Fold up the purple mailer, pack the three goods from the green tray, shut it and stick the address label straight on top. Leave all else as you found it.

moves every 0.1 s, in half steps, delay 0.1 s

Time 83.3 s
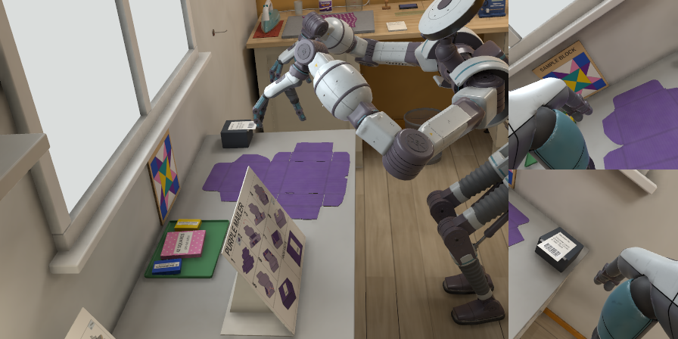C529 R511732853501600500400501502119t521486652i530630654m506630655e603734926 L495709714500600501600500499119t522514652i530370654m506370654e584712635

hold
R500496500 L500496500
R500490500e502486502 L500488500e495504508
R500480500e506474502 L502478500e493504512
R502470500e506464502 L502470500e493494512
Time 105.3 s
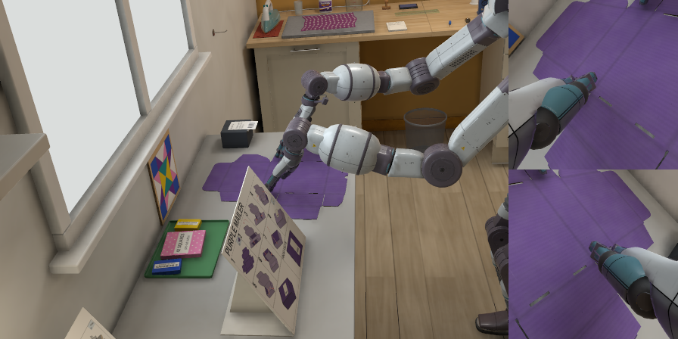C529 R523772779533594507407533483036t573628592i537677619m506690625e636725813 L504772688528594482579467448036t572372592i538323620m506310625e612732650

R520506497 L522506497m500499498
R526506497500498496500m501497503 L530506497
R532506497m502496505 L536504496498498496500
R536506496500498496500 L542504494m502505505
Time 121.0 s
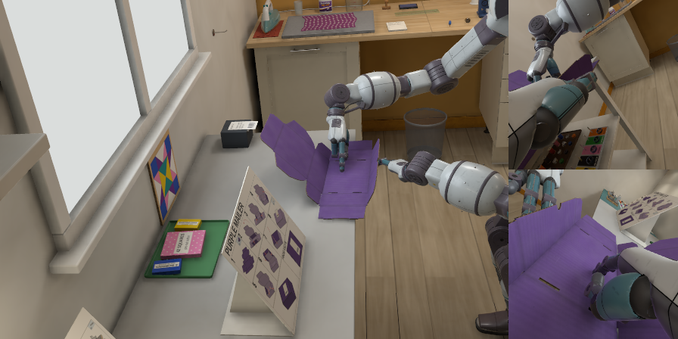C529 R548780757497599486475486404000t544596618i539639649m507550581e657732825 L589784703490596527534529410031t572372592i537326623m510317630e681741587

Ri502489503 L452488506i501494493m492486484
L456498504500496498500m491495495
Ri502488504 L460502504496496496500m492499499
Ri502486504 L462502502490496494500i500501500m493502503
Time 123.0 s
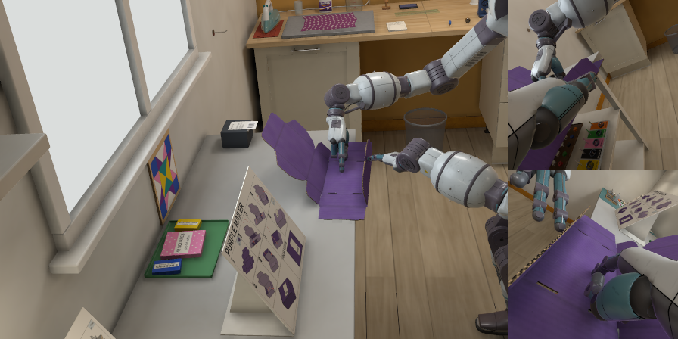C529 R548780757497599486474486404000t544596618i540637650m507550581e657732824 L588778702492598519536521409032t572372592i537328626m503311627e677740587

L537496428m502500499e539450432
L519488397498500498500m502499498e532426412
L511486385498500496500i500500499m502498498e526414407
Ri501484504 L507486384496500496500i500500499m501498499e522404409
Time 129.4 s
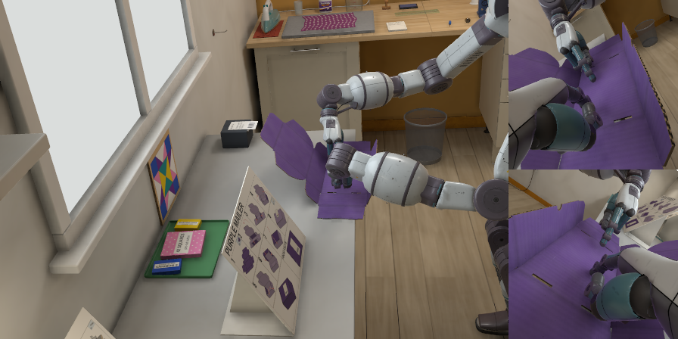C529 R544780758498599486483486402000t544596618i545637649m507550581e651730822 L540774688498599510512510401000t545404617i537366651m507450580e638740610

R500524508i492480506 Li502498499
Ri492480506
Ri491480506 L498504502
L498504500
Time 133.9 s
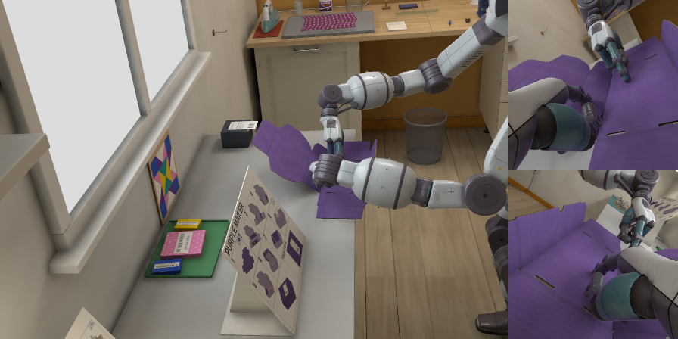C529 R544780758498599486484486402000t544596618i540636649m507550581e651730822 L524774695494596527522528406000t545404617i540364650m507450580e634741620

L507490472
L513478443
L507482426
L499494426i501500500
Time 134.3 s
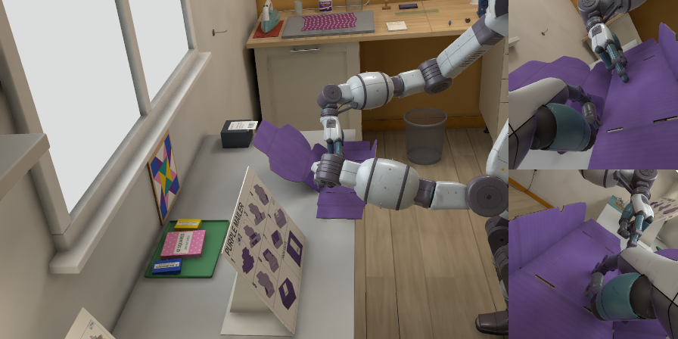C529 R544780758498599486484486402000t544596618i540637649m507550581e651730822 L526771689494596527522528406000t545404617i539364649m507450580e636741616

L506506422
L520514417
Ri495483505 L538518416
L550518418
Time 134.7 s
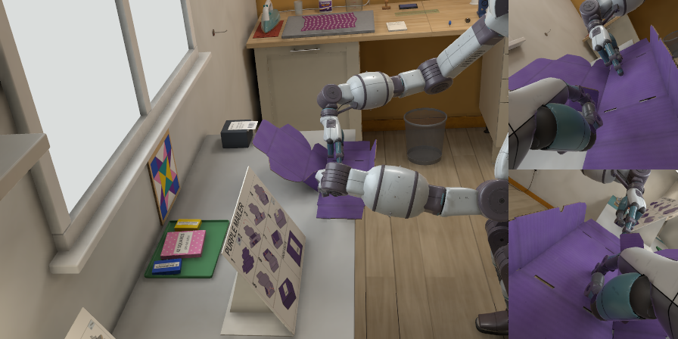C529 R544780758498599486484486402000t544596618i540636649m507550581e651730822 L529771672494596527522528406000t545404617i540364649m507450580e640739606

L563518427
L575518440e580508454
L584516456
L591516466
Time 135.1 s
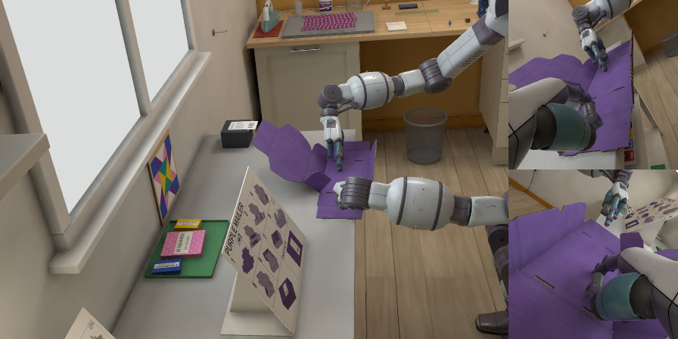C529 R544780758498599486484486402000t544596618i540636649m507550581e651730822 L542774656493596527522528407000t545404617i540364649m507450580e655740595

L593514472
Ri495483506 L591518478
L570516507
L544516538
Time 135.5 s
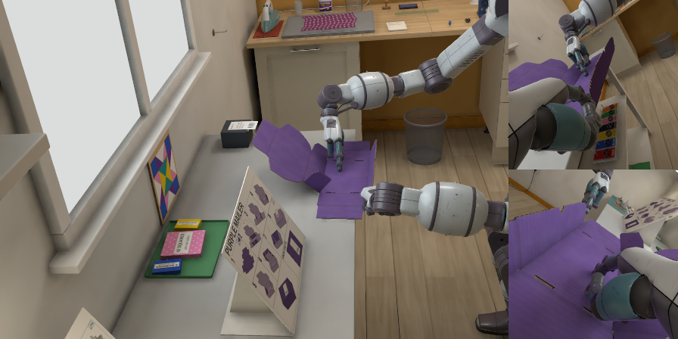C529 R544780758498599486484486402000t544596618i540636650m507550581e651730822 L563777650493596527522528406000t545404617i540364649m507450580e675740587

Ri496485505 L521514559
L505510564
Ri496486504 L482500543e481514527
L463492520
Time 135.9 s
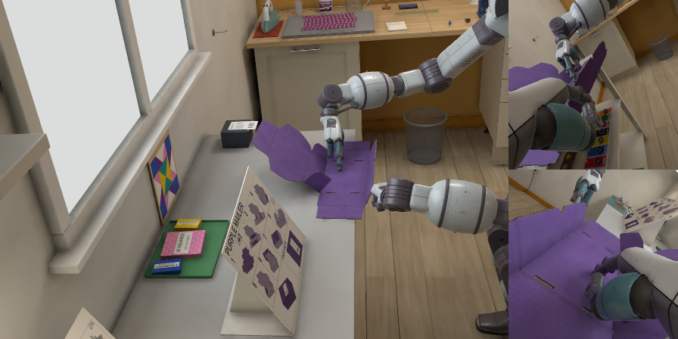C529 R544779758498599486484486402000t544596618i540636650m507550581e651730822 L569779660494596527522527406000t545404617i540364649m507450580e680743589

L454488510
L452486510
L455486518
L459486528i499499500
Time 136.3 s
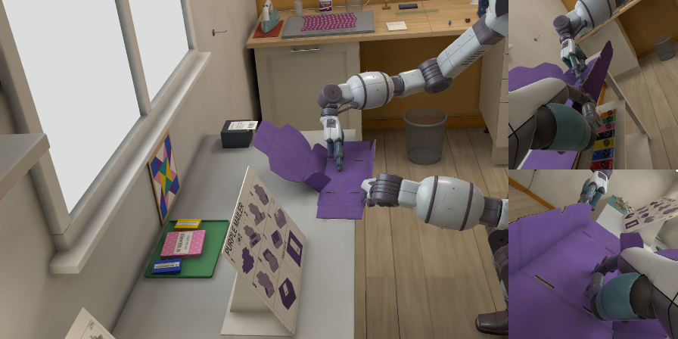C529 R544779758498599486484486402000t544596618i540636650m507550581e651730822 L561776663494596527522528406000t545404617i541365650m507450580e672743593

Ri496485504 L466488536
L472488543
L482492547i499497499
Ri496485504 L492496548i499497499
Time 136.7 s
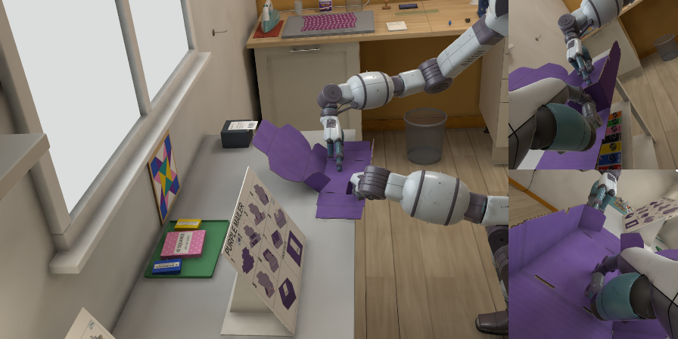C529 R544780758498599486484486402000t544596618i540636650m507550581e651730822 L555773670494596527522527406000t545404617i540366650m507450580e663744597

L504500550i500496499
L512502547i500496499
L520508543i501497499
L524510537i501497499
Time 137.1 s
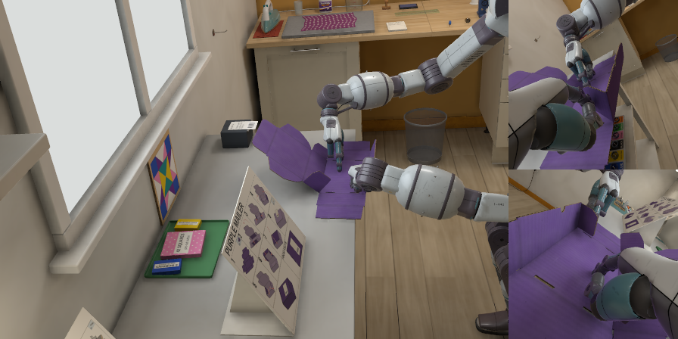C529 R544780758498599486484486402000t544596618i540636649m507550581e651730822 L555773679494596527522527406000t545404617i539363650m507450580e662746601

L527510529i501497499
L525510519i501498499
L514508509i501499499e516510507
L498504502i501500499e504506506
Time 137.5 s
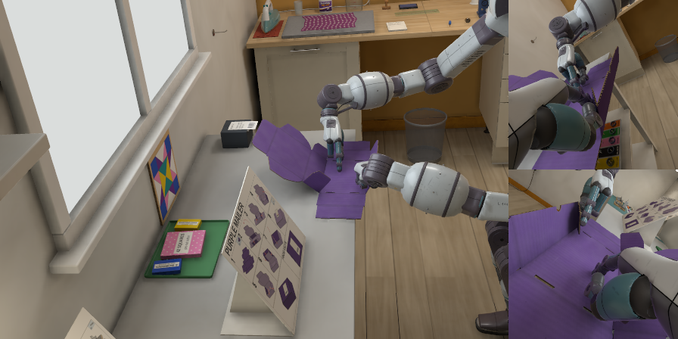C529 R544780758498599486484486402000t544596618i540636649m507550581e651730822 L561774687494596527522527406000t545404617i540360649m507450580e666748603

Ri496484505 L475498483i501501500
L454490462i501503501
L453490446i500505501
L465498436502500500500i500504501
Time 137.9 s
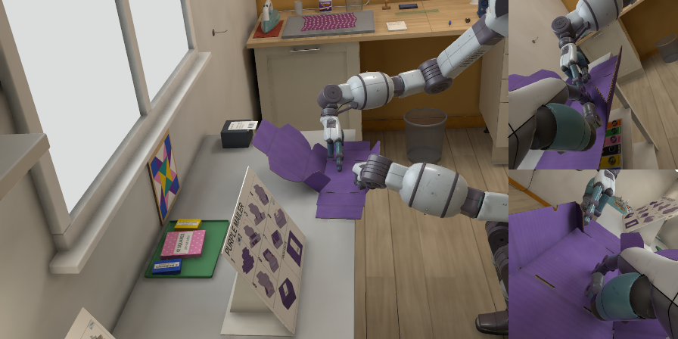C529 R544780758498599486483486402000t544596618i540637649m507550581e651730822 L557773683494596527522528406000t545404617i541360648m507450580e663747602

L480506425506496502500
L496516418512492503500
L506524412518488505500e559506483
L508526414520488505500e562510493
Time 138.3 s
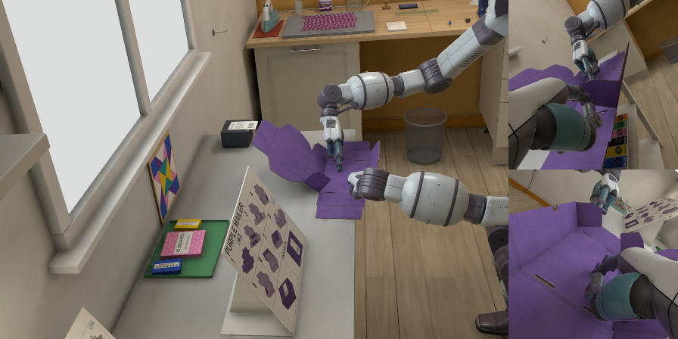C529 R544780758498599486484486402000t544596618i540637649m507550581e651730822 L553773668492595532524533409000t545404617i541364649m507450580e666744597

L503520446514492503500
L499510482
Ri496484505
hold
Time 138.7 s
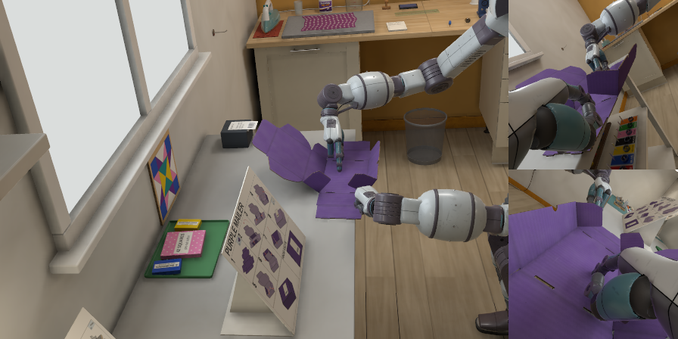C529 R544780758498599486483486402000t544596618i540636649m507550581e651730822 L555777656487590541528543414000t545404617i541364649m507450580e674746596

hold
hold
hold
hold
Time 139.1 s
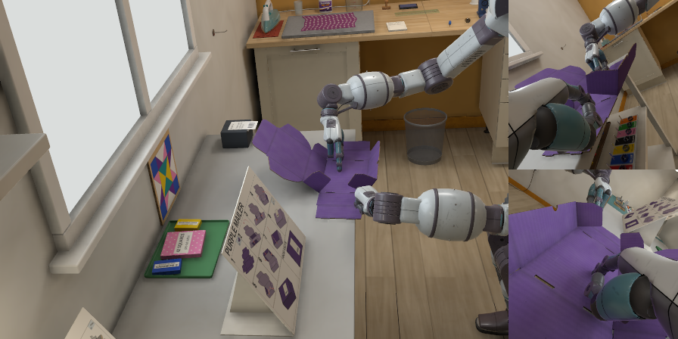C529 R544780758498599486483486402000t544596618i540636650m507550581e651730822 L555777656487591540528542414000t545404617i541364649m507450580e674746596

hold
L528526499516490507500
Ri496483505 L558552495535480514500
L576570494541476516500
Ri495483505 L566566497537476516500
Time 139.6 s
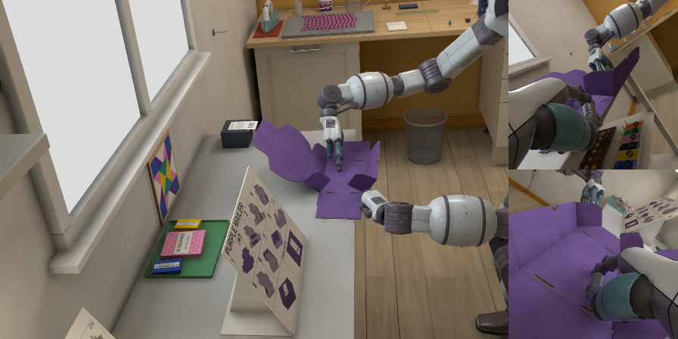C529 R544780758498599485484485402000t544596618i541636650m507550581e651730822 L560782656480584549531554422000t545404617i541364649m507450580e686750601

L538570506525482511500
L509570514514490505500
L483556521
L471540521
